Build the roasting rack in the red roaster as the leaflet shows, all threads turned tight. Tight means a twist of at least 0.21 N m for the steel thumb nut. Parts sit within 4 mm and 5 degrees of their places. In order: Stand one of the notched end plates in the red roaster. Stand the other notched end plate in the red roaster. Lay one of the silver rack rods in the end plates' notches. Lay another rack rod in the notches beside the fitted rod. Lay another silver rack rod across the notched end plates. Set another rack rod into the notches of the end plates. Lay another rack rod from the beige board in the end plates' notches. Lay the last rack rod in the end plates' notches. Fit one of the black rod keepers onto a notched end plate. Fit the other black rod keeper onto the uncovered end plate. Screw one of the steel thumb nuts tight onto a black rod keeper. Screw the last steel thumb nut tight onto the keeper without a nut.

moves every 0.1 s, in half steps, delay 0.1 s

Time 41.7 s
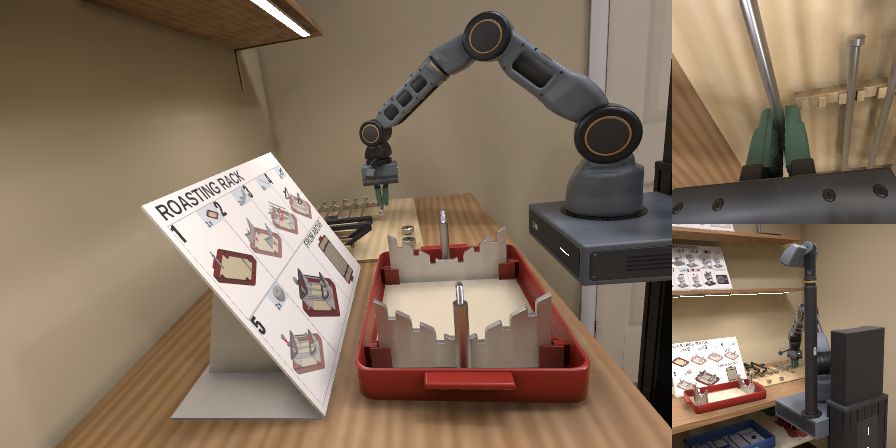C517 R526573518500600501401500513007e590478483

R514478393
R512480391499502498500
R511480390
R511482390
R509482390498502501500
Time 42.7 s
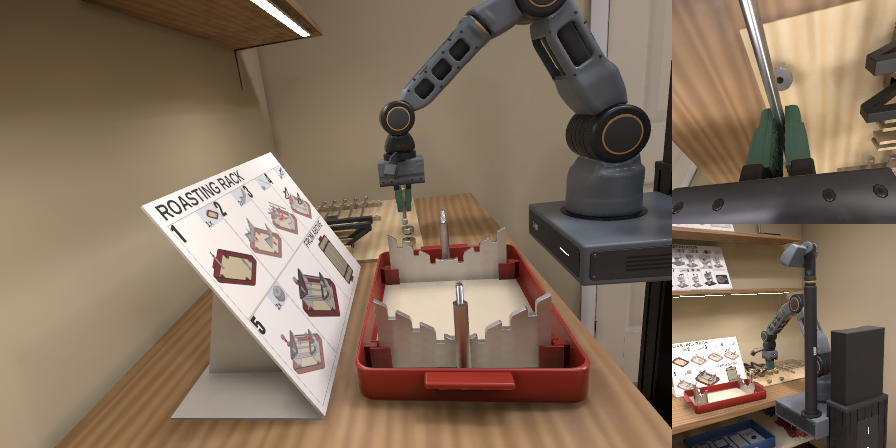C517 R532563461500600501401500515007e602465458

R499490388498502501500
R499492388
R499494388499502498500
R498496389
R495498388
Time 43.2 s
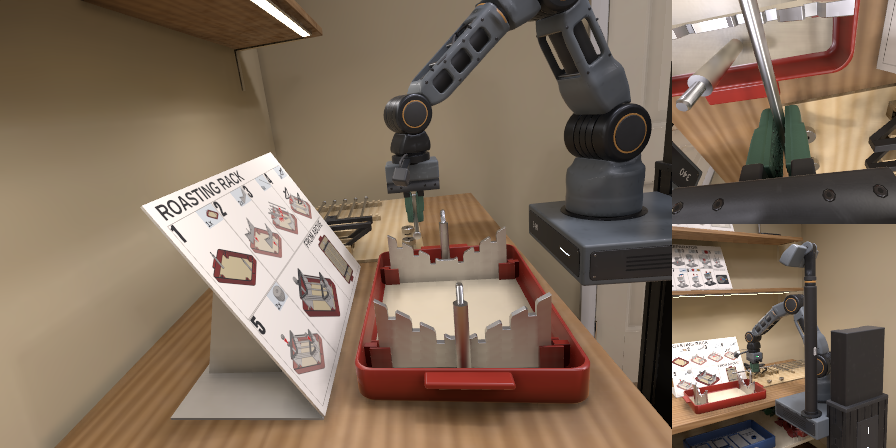C517 R532561432500600501401500516007e602466449

R493500388498502501500
R493506388
R493512388
R492520391
R490532402
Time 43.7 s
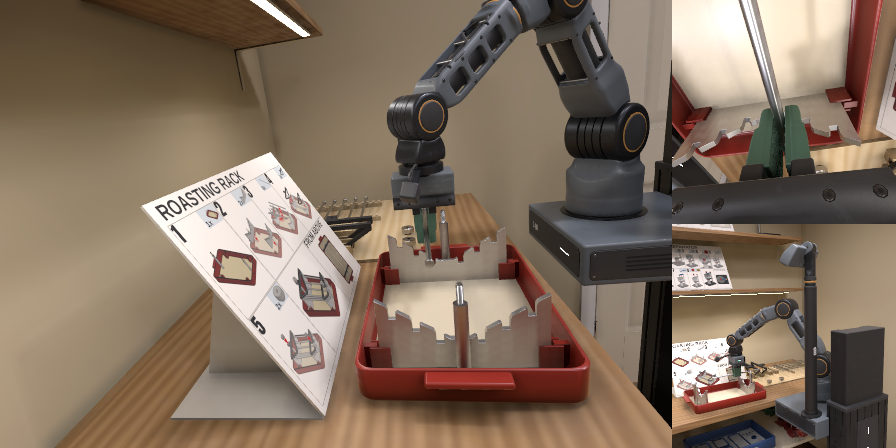C517 R530562404500600501402500517007e597471437

R490542418
R493544447498502501500
R496536474
R499520492
hold
